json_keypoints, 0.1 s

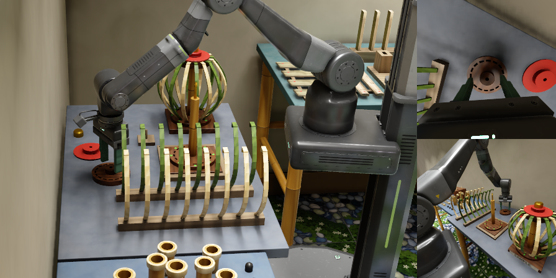R 661 181 804, 0 0 -100, 63 -78 0, 61. Base. Camera 410 1807 1742, 0 -89 -46, -100 -2 5
{"arm": {"points": [660.8, 180.4, 923.8, 635.3, 212.0, 803.9, 686.0, 149.2, 803.7]}, "base": [0.0, 0.0, 0.000]}

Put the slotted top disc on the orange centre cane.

{"arm": {"points": [661.3, 179.8, 914.7, 638.7, 213.5, 794.8, 683.4, 146.2, 794.7]}, "base": [0.1, 0.2, 0.000]}
